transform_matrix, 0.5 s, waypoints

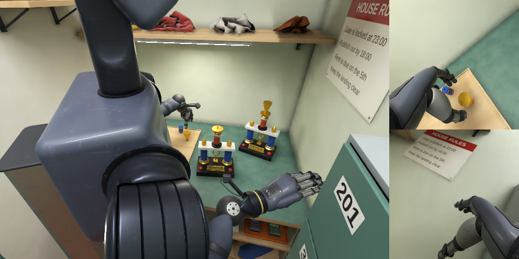R 469 -83 1137, 84 -2 -54, 54 -2 84, 96, tips 15 -12 123, 21 106 124, 4 106 125, -13 107 122, -28 104 102. L 339 660 954, 0 -1 -100, -54 -84 1, 65, tips 15 -7 125, 24 -87 126, 6 -86 126, -10 -40 66, -21 -39 60. Base. Camera 78 -360 1602, 24 80 -55, 96 -29 -1
right matrix: 0.028 0.536 0.844 0.469 1.000 -0.015 -0.023 -0.083 0.001 0.844 -0.536 1.137; gripper: 0.096; thumb: 0.015 -0.012 0.123; index: 0.021 0.106 0.124; middle: 0.004 0.106 0.125; ring: -0.013 0.107 0.122; little: -0.028 0.104 0.102
left matrix: 0.841 -0.541 0.003 0.339 -0.541 -0.841 -0.013 0.660 0.010 0.010 -1.000 0.954; gripper: 0.065; thumb: 0.015 -0.007 0.125; index: 0.024 -0.087 0.126; middle: 0.006 -0.086 0.126; ring: -0.010 -0.040 0.066; little: -0.021 -0.039 0.060
base: 0.000 0.000 0.000

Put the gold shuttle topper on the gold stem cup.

right matrix: 0.028 0.536 0.844 0.469 1.000 -0.016 -0.023 -0.083 0.001 0.844 -0.536 1.138
left matrix: 0.869 -0.494 0.001 0.334 -0.494 -0.869 0.001 0.678 0.000 -0.002 -1.000 0.920; thumb: 0.015 -0.006 0.125; middle: 0.006 -0.087 0.126; little: -0.021 -0.039 0.059
